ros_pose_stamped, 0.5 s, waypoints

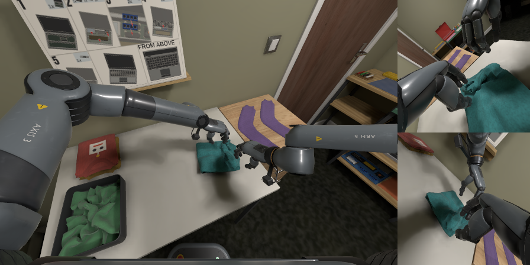R 442 -181 111, 14 9 -99, 82 55 17, 34, tips 17 22 123, 26 72 125, 6 72 124, -15 73 121. L 559 -91 90, 2 -11 -99, -18 98 -12, 35, tips 16 -21 123, 26 -73 125, 6 -72 125, -15 -72 121. Base. Head 0 49. Camera 129 0 639, 66 0 -75, 0 -100 0
right_pose: {position: {x: 0.4419, y: -0.1808, z: 0.1110}, orientation: {x: 0.469, y: 0.879, z: 0.073, w: 0.041}}
right_gripper: {position: 0.0343}
right_thumb: {thumb_x: 0.0169, thumb_y: 0.0215, thumb_z: 0.1234}
right_index: {index_x: 0.0258, index_y: 0.0723, index_z: 0.1249}
right_middle: {middle_x: 0.0056, middle_y: 0.0723, middle_z: 0.1245}
right_ring: {ring_x: -0.0149, ring_y: 0.0725, ring_z: 0.1207}
left_pose: {position: {x: 0.5592, y: -0.0909, z: 0.0899}, orientation: {x: -0.092, y: 0.994, z: -0.058, w: 0.006}}
left_gripper: {position: 0.0355}
left_thumb: {thumb_x: 0.0161, thumb_y: -0.0207, thumb_z: 0.1230}
left_index: {index_x: 0.0259, index_y: -0.0729, index_z: 0.1255}
left_middle: {middle_x: 0.0056, middle_y: -0.0724, middle_z: 0.1247}
left_ring: {ring_x: -0.0148, ring_y: -0.0723, ring_z: 0.1209}
base: {forward: 0.0000, left: 0.0000, turn_left: 0.000}
head: {pan: 0.000, tilt: 0.849}

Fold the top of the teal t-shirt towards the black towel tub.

right_pose: {position: {x: 0.4602, y: -0.1730, z: 0.1032}, orientation: {x: 0.202, y: 0.976, z: 0.074, w: 0.019}}
right_gripper: {position: 0.0340}
right_thumb: {thumb_x: 0.0169, thumb_y: 0.0218, thumb_z: 0.1239}
right_index: {index_x: 0.0261, index_y: 0.0723, index_z: 0.1249}
right_middle: {middle_x: 0.0056, middle_y: 0.0726, middle_z: 0.1247}
right_ring: {ring_x: -0.0151, ring_y: 0.0720, ring_z: 0.1208}
left_pose: {position: {x: 0.5821, y: -0.1081, z: 0.0871}, orientation: {x: -0.096, y: 0.995, z: -0.026, w: 0.003}}
left_gripper: {position: 0.0346}
left_thumb: {thumb_x: 0.0173, thumb_y: -0.0216, thumb_z: 0.1240}
left_index: {index_x: 0.0259, index_y: -0.0718, index_z: 0.1252}
left_middle: {middle_x: 0.0056, middle_y: -0.0729, middle_z: 0.1246}
left_ring: {ring_x: -0.0150, ring_y: -0.0726, ring_z: 0.1209}
